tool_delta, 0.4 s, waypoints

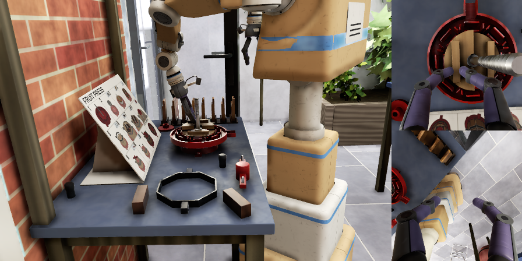R 236 165 1361, -1 100 0, 78 0 63, 58, tips 0 -38 146, 0 37 147. L -28 340 1137, 34 94 -2, -5 -1 -100, 8, tips 0 12 146, 0 -13 146. Base. Camera 441, -2 32 95, 100 5 0

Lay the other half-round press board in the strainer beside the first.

R500500500500500500499i500500500 L496500509500500499492t500486494i500520491 B500500500
